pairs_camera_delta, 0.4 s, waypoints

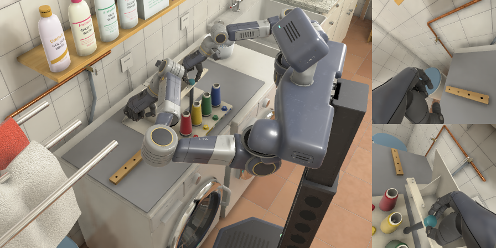R 26 -193 1635, 1 72 69, -99 11 -10, 21, tips 15 29 124, 24 65 125, 6 64 125, -10 41 57, -22 40 51. L -162 -21 1354, 0 72 70, 99 -11 12, 18, tips 17 -24 107, 17 -70 108, 6 -43 74, -10 -40 66, -21 -39 60. Base. Camera 1229, 0 -72 -70

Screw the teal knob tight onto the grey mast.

R: position x=-1 y=+1 z=-1 rotation rx=+0.0 ry=+25.4 rz=+24.5 grip=-15 thumb thumb_x=+2 thumb_y=+13 thumb_z=-4 index index_x=-1 index_y=-7 index_z=-2 middle middle_x=+0 middle_y=-4 middle_z=-1 ring ring_x=-1 ring_y=+2 ring_z=-2 little little_x=+0 little_y=+2 little_z=-1 | L: position x=-1 y=+0 z=+0 grip=+1 thumb thumb_x=+0 thumb_y=+0 thumb_z=+0 index index_x=+0 index_y=-1 index_z=-1 middle middle_x=+0 middle_y=+0 middle_z=-1 ring ring_x=+0 ring_y=+0 ring_z=-1 little little_x=+0 little_y=+0 little_z=+0 | base forward=+0 left=+0 turn_left=+0.0
